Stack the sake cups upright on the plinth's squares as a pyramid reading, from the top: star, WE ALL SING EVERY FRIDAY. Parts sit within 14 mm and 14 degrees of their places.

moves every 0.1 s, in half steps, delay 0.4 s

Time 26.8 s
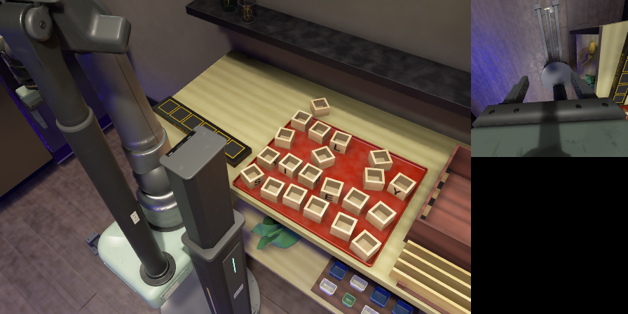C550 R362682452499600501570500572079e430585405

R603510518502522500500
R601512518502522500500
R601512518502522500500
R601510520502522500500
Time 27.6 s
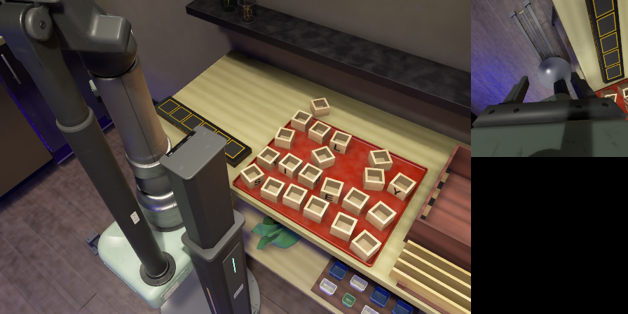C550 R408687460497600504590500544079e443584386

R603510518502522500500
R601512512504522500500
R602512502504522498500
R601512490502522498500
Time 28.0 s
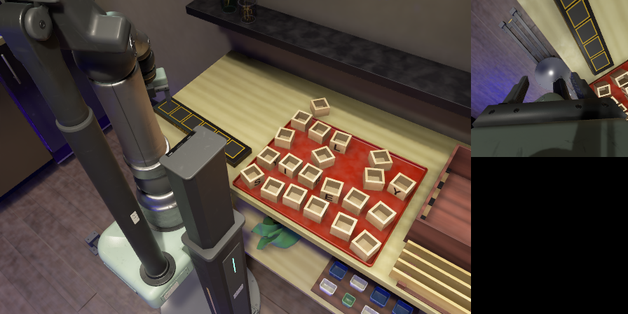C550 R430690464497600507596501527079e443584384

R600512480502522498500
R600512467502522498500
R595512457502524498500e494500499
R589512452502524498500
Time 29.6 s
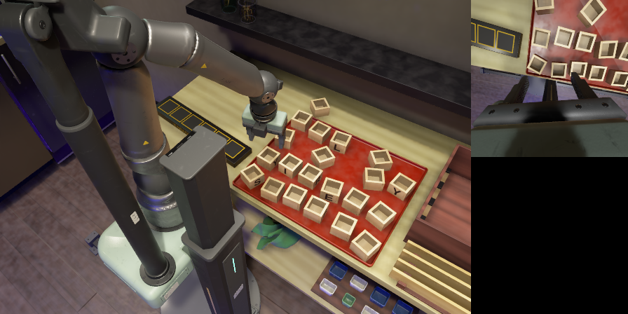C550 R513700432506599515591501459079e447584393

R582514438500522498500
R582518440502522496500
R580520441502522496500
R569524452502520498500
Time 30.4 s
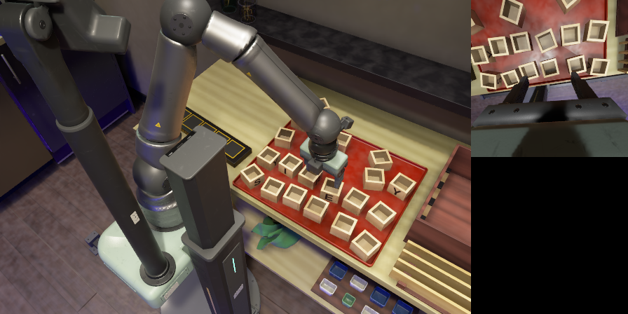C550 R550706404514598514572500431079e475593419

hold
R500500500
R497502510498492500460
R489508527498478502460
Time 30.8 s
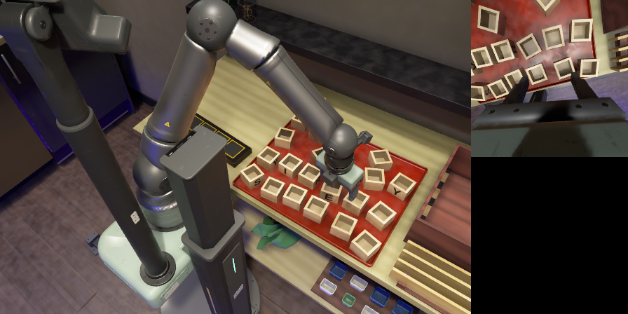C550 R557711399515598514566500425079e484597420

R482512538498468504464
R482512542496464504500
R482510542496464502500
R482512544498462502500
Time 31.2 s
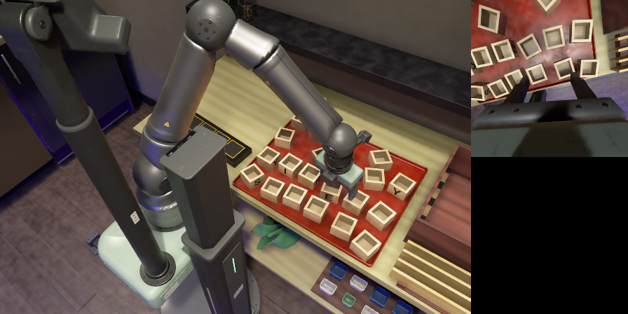C550 R557711400515598514568500427062e483597420

R482512542496462502500
R482512542496464502500
R482512542496464502500
R482512540496464502500
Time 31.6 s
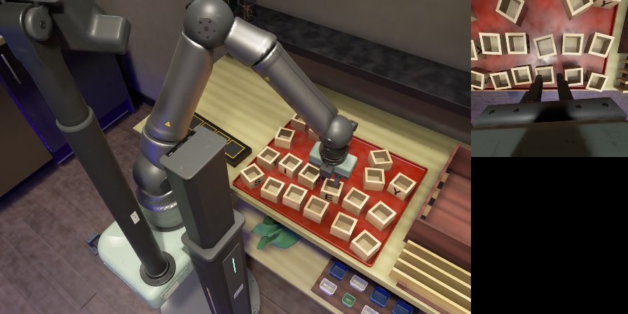C550 R553714409509599514585500447026e482597422

R482512542496464502500
R482512540496464502500
R484512541496464500500
R484510543496464500500
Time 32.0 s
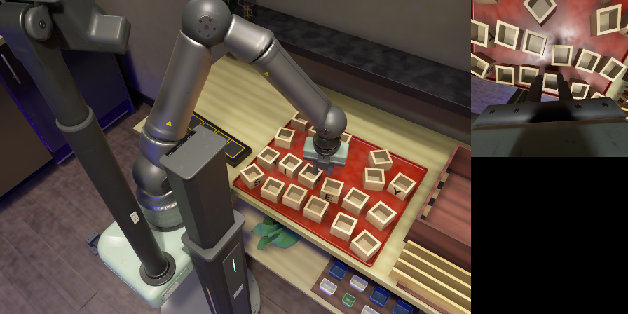C550 R549717418504599513596499474026e481597424

R482512542496464500500
R484512541496464500500
R484512541496464500500
R484514541496464498500
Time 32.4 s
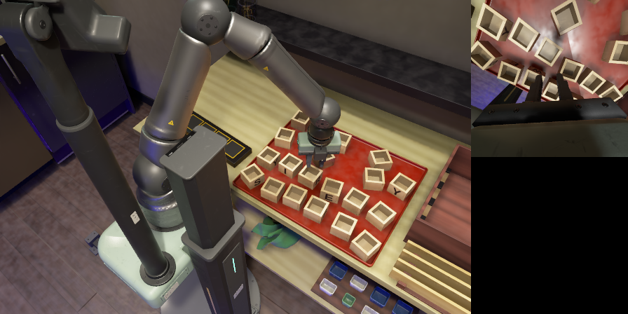C550 R545719428500599510600500502026e480598427

R484516541496466498500
R482516540496464498500
R484516539496464498500
R484518539496464498500
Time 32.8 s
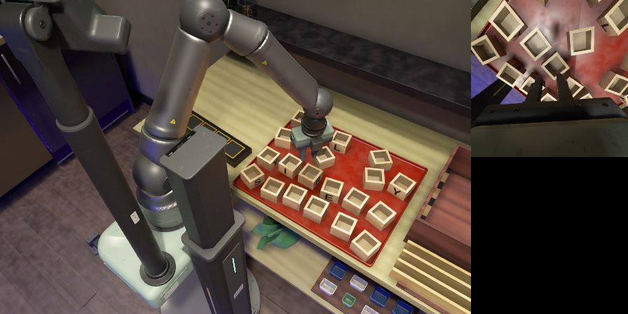C550 R542722437498600507595500530026e479599430

R489524535496464498500
R489530529496466498500
R492524519498474498500
R497512508
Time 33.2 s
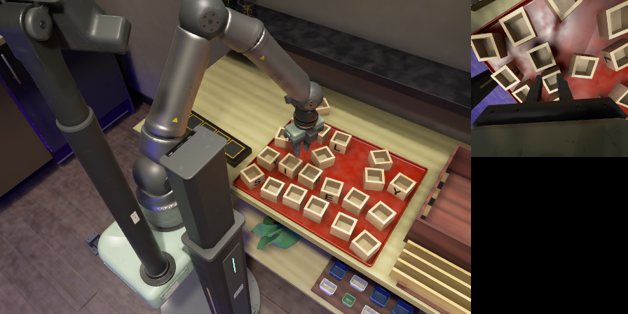C550 R538725446499600503584500555026e478600434

hold
hold
R500498500
hold
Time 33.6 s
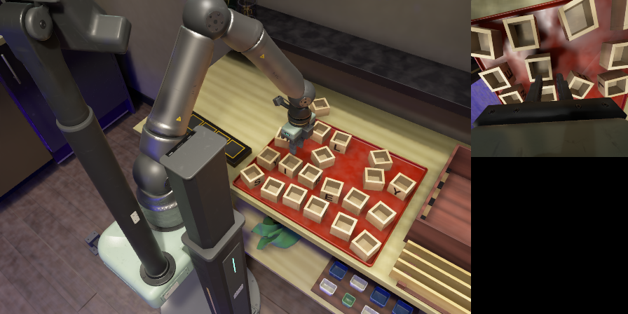C550 R535731453500600500567500574026e479603438

hold
hold
hold
R500536500
R500570500498500500500
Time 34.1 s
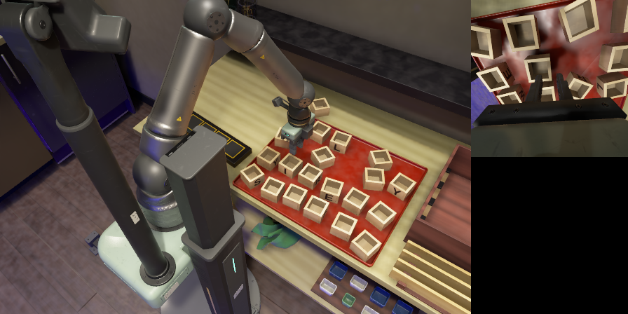C550 R535731453500600500567500574026e480603438

R502570500
R500552500
R500532500
R500518500
R498508500
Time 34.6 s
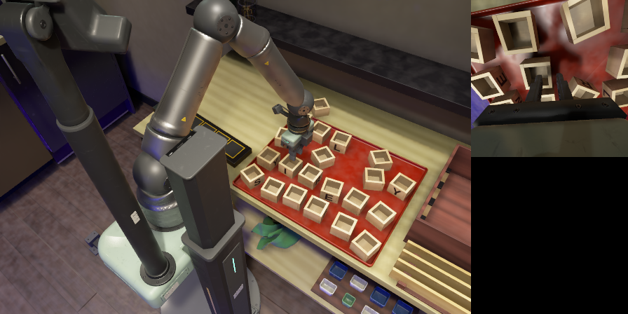C550 R535741453500600499567501574026e484607440

R500502500
hold
R500500500500500500474
R500500500
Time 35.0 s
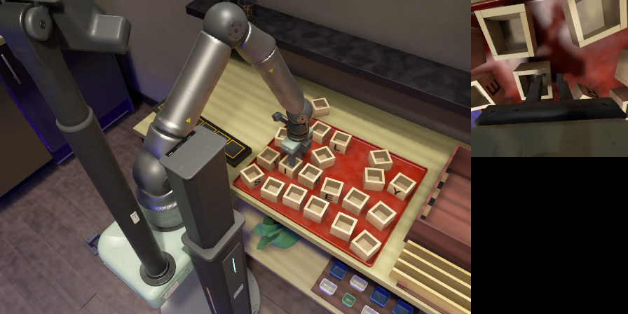C550 R535748453500600499567500574026e489612443

hold
hold
R500494500
R500472500
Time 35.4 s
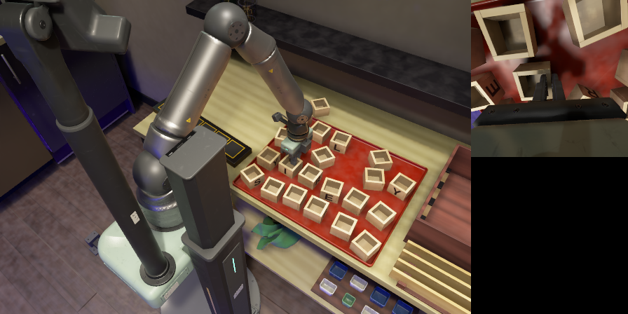C550 R535748453500600500567500574006e489612443

R498448502
R487426509
R472416517
R446436535e426460493
R425466551e431474505
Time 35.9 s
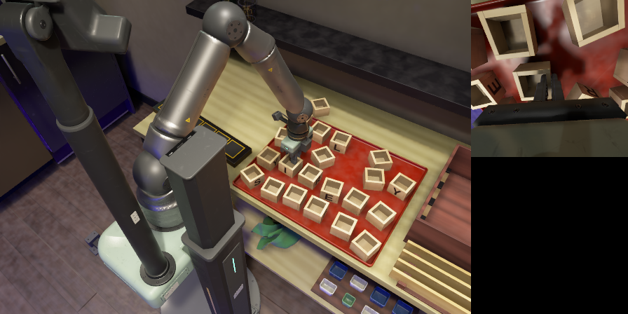C550 R535745453500600500567500574006e488610442

R412490558e441484512
R410502558
R412510560
R412512560500502500500
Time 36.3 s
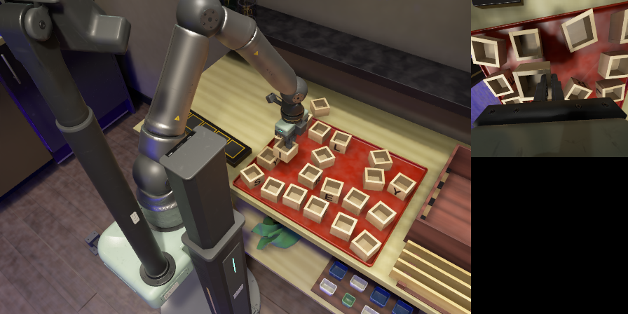C550 R529729457500600500567500574006e474601438

R410510560
R412510560
R412510558
R412510560
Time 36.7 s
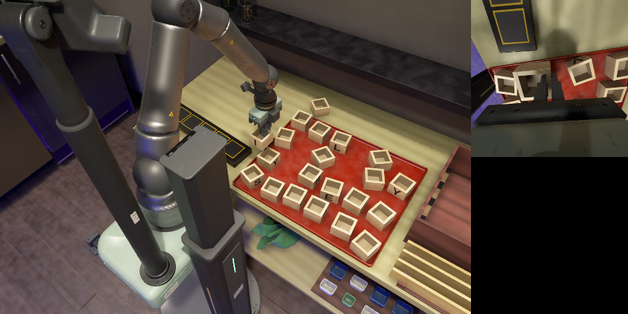C550 R509729470500600499567500574006e462598442

R410512560
R412512560
R412510558502502500500e446516523
R412510558
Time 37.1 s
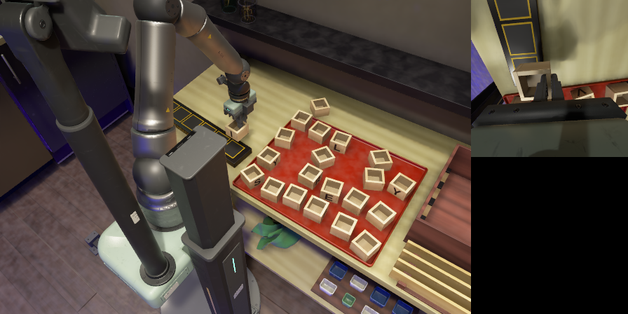C550 R489731483501600499568500574006e451599446

R414510558
R418510556
R431506546
R451504533
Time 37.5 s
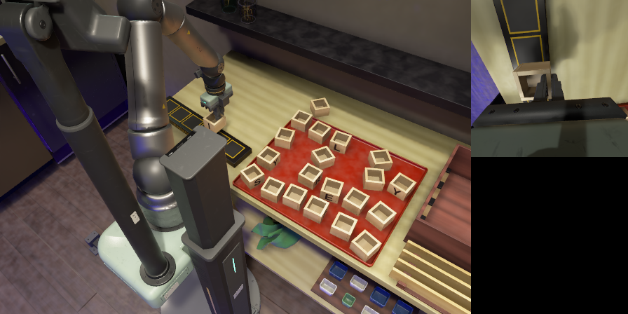C550 R469733497500600500568500573006e440602452

R474502518
hold
R500500500
hold
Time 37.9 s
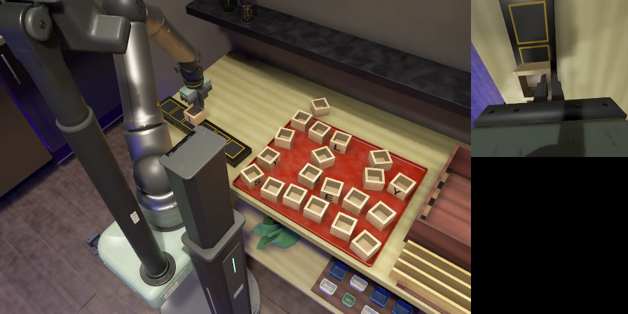C550 R452735509501600500568500573006e429606456

hold
hold
R500520500
R500538500498502502500
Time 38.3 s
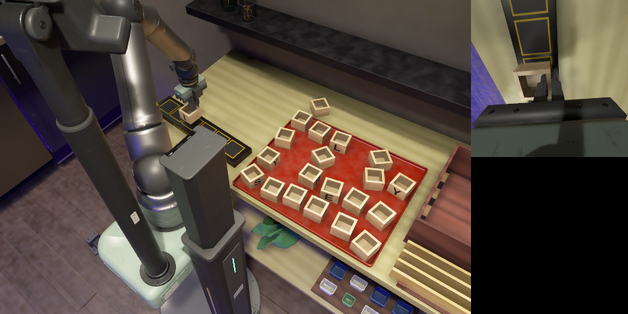C550 R448736511500600500568500573006e428607457

R500534500
R500520500500500500500
R500510500
R500506500500500500521
hold
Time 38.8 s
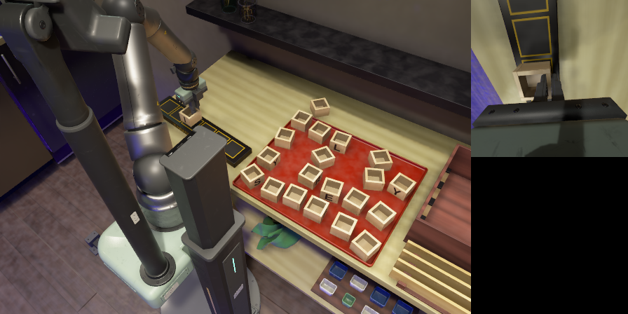C550 R448740511500600499569501573006e428609460

hold
hold
R502494500
R502474500
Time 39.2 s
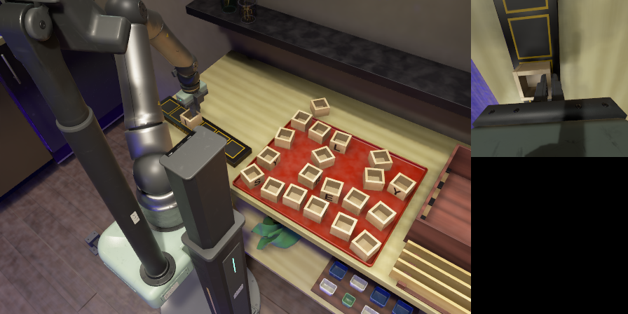C550 R448743511500600499569501573008e429611461

R502448498
R513428491
R534422483498500498500e503458450
R559438470e514466457
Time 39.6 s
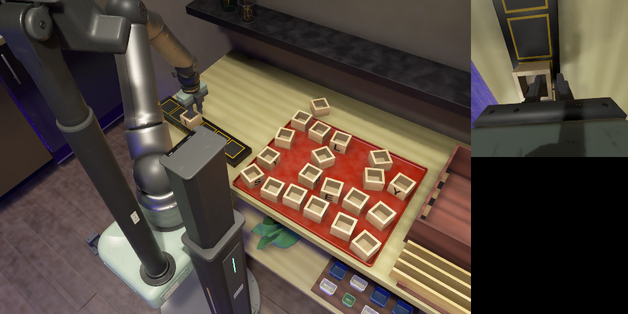C550 R448743511500600499569501573027e429611461

R578462457498502498540
R591482453498502498540
R593492451496500498540
R595498453496500496521
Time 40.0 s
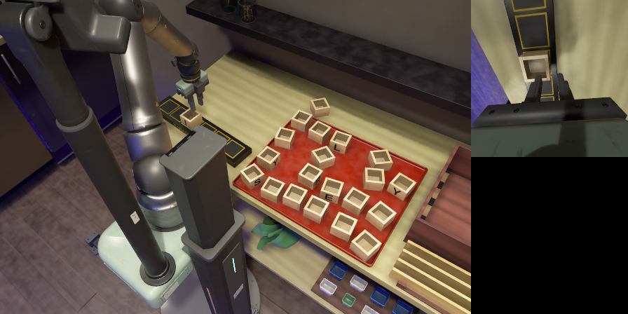C550 R452728509500600499569500573027e429603452

R595502451
R593502453498502498500
R593502451496502498500
R593504451
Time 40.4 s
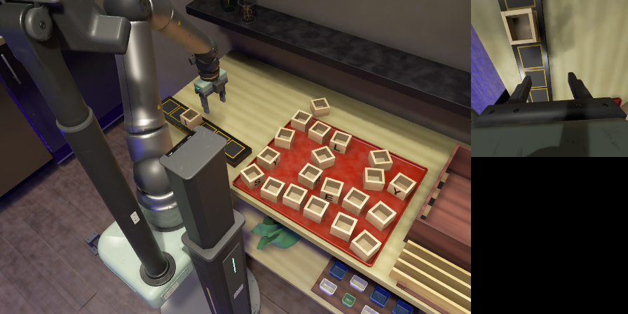C550 R471723499502600498569500572072e437599447

R593504451498500496500
R593502451496502496500
R593502453
R595504453498500498500e546514506
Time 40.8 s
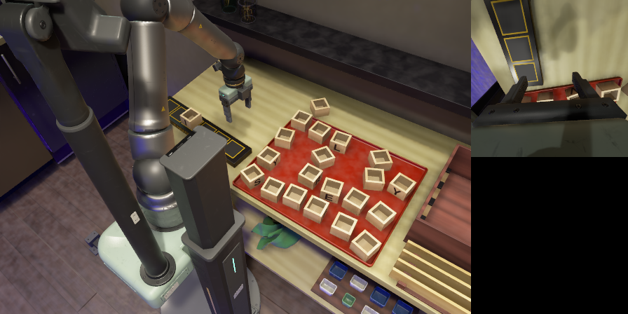C550 R492723488504600496570501571084e447598446

R593502451498500496500
R593502453496500496500
R595502451
R595504451498502498500
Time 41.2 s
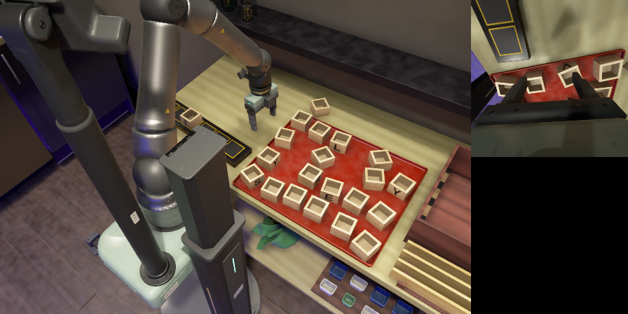C550 R513724477505600494571501571084e457600446

R593502451498502496500
R591502453
R593502453496502498500
R595504451496502496500
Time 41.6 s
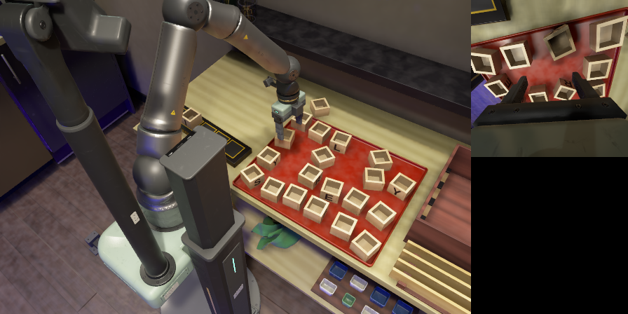C550 R534724466507599492570501571084e469604447

R593504451e557532495
R593502451498500498500e557536493
R593502453496500498500
R593502453498500496500
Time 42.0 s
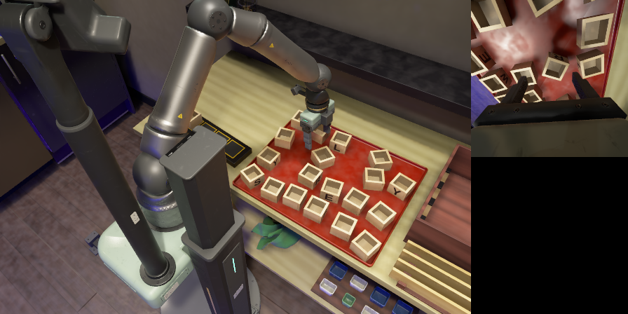C550 R555725455509599490571501570084e482609445

R595502451498502496500
R595504451
R593508453498500496500
R589510452496500496500
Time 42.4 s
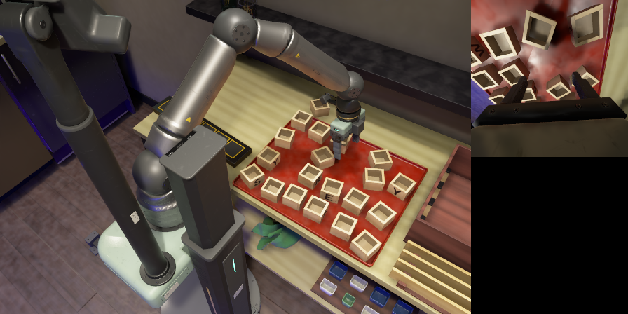C550 R576725444511599488572501570084e495617443

R583514456
R566522464498502498500
R545526474
R521516488500500498500
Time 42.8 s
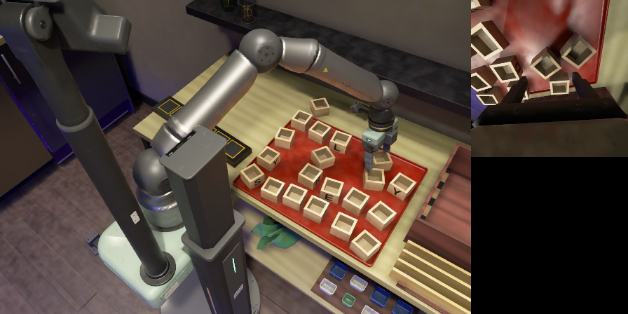C550 R597726433513598486572500569084e509628437

hold
hold
hold
R504536496
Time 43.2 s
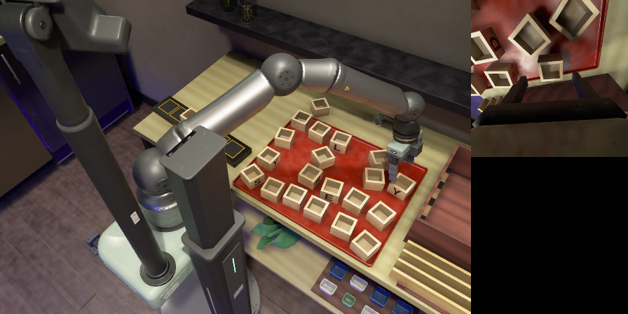C550 R612731425513598484573501569084e520640432

R509568491500498498500
R511572491
R507552493e514536501
R504532496
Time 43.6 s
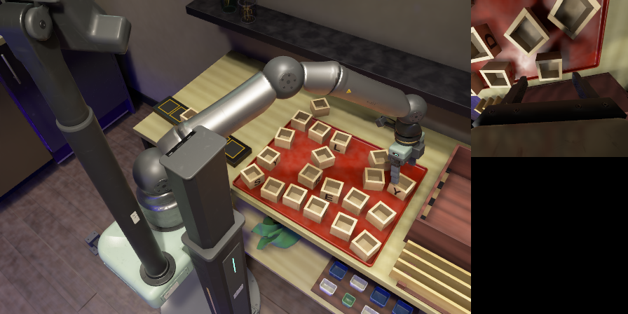C550 R613731424514598485573500569084e520641431

R502518498
hold
hold
R500500500
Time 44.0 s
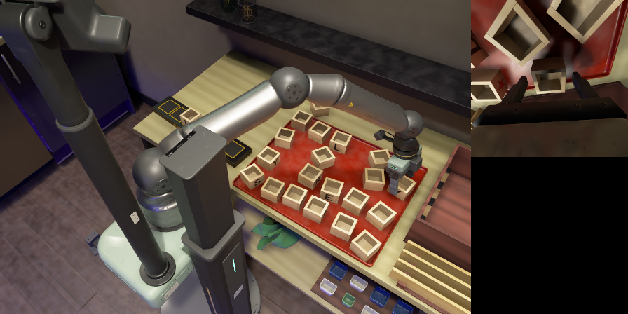C550 R615745423515598485572500569084e524649431

R500500500500500500460
R500500500500500500460
R500500500500500500460
R500500500500500500460
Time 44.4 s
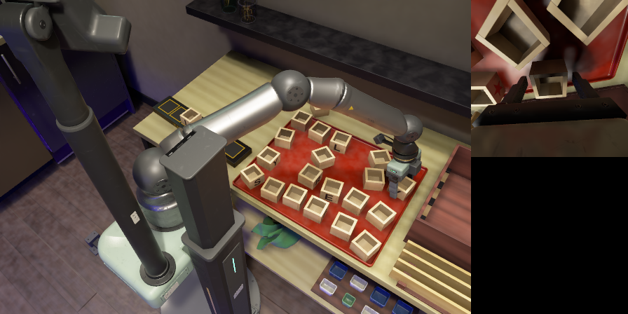C550 R615747422515598485572500569084e525651431

R500500500500500500490
R500500500500500500490
R500486500500500500490
R500462500
R498434502
R494414503
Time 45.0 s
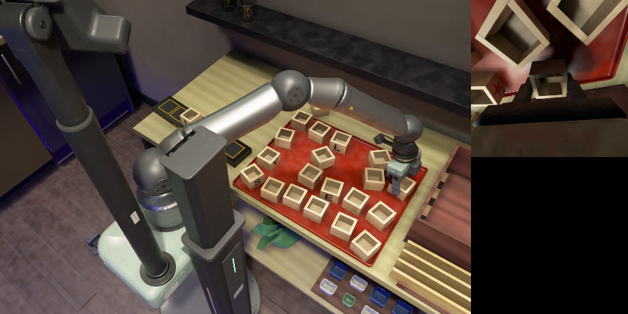C550 R615748422515598485572500569056e525651431

R475412508
R448424517500498502500
R425446527
R410470533e430428535
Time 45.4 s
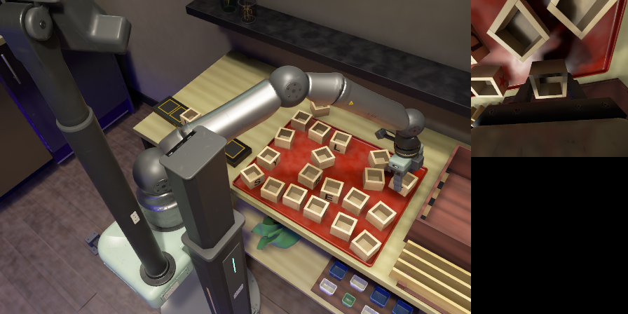C550 R615739422515598485572500569056e523646430

R404488535
R402498535
R402506535500498500500
R404508535
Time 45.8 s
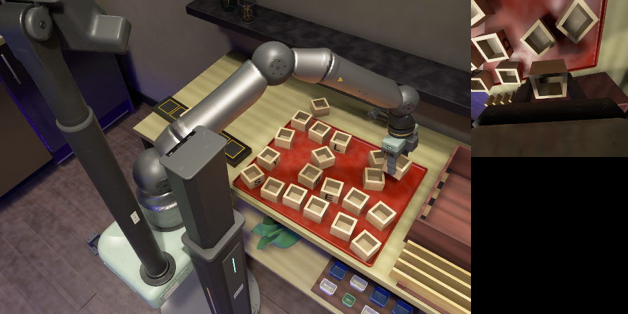C550 R604723426515598485571500570056e513629433

R402508535
R402508535
R404508535
R404508535e438476518
